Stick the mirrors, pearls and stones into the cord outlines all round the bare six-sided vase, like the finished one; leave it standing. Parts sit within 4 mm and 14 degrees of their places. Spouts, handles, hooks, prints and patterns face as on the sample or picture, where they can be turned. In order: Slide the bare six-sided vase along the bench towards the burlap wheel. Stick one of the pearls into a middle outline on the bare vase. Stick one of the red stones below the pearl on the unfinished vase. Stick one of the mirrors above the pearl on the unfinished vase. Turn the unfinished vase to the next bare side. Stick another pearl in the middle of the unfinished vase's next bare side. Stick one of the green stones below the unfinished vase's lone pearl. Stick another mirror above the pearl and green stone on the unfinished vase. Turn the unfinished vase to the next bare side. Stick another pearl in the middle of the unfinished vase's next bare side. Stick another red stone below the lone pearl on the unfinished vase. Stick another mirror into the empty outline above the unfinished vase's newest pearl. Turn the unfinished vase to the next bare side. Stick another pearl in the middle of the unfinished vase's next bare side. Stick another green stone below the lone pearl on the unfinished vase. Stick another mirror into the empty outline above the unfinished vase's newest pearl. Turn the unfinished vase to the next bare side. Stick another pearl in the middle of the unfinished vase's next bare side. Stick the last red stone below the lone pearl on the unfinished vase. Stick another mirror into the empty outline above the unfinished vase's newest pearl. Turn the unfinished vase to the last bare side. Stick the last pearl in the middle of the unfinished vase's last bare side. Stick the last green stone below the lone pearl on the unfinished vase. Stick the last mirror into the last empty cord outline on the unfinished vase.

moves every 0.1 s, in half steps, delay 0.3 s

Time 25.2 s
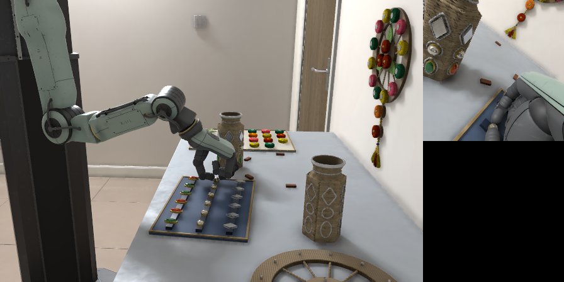C517 R506603500501600507600499509002t522540629i524570631m508553582r487548573e399568519

R502496500498500520500
R502490498498500518500m500501497r500501497
R502482498498500510500
R506470499487498506500
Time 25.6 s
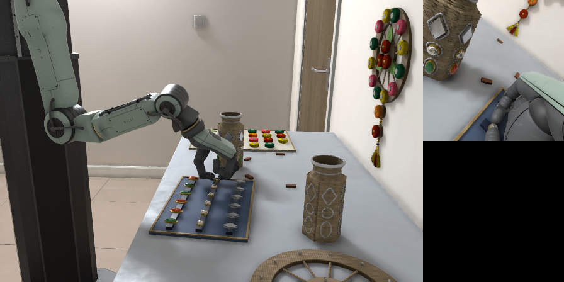C517 R506602500491599506599508509002t523540629i524570631m508553577r487550570e403567518

R513464496476494506500m500501499r500502499
R529470485470490506500
R544482472466490507500
R552488465465490509500
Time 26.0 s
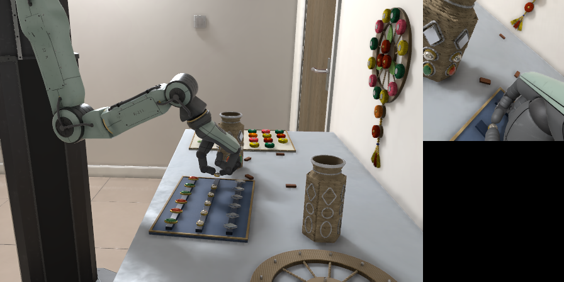C517 R507597499487599497599513510002t523540629i524570631m508554576r486551568e409566517

R554488466465490509500
R553490468466490507500
R552492465466490506500
R552492465464488505500
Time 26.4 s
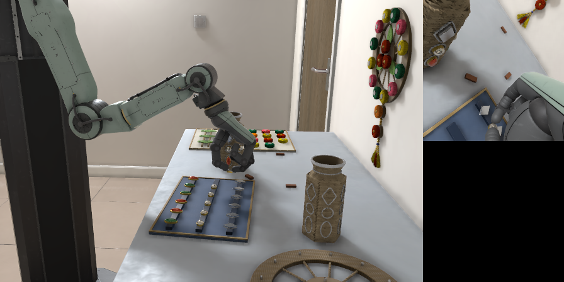C517 R518593491481594471596523513003t523540629i524570631m508554575r486552567e422562516

R552494465464488507500
R552494463466490507500
R552494463466490506500
R552494465466488506500
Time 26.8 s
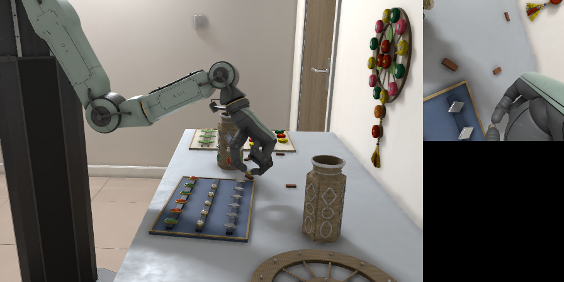C517 R531591481479580443593534513003t523540629i524570631m508554575r486552567e433558517

R550496465464488505500
R550496463464488505500
R551498461466490506500
R555496458466490506500
